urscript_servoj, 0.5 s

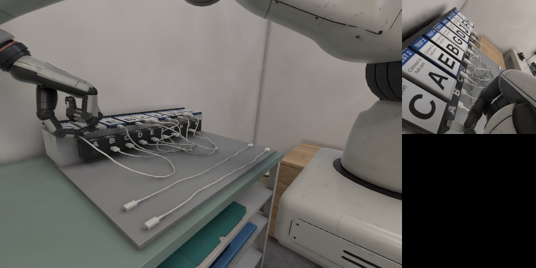R joints -34 63 43 -78 134 81, 653 265 99, -8 -8 -99, -13 -99 9, 0, tips 22 58 155, 27 74 157, 9 65 89, -14 62 79, -31 60 72. Torso joints 507. Base. Camera 123 427 254, 62 -74 -27, -76 -65 5
servoj([-0.6011, 1.0971, 0.7491, -1.3592, 2.3338, 1.4202])
rq_move(255)
set_thumb([0.022, 0.058, 0.155])
set_index([0.027, 0.074, 0.157])
set_middle([0.009, 0.065, 0.089])
set_ring([-0.014, 0.062, 0.079])
set_little([-0.031, 0.060, 0.072])
set_torso([0.507])
set_base([0.000, 0.000, 0.0000])

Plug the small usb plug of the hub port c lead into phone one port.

servoj([-0.5838, 1.1394, 0.6637, -1.3667, 2.3809, 1.3884])
set_thumb([0.025, 0.069, 0.149])
set_index([0.028, 0.063, 0.151])
set_ring([-0.015, 0.062, 0.079])
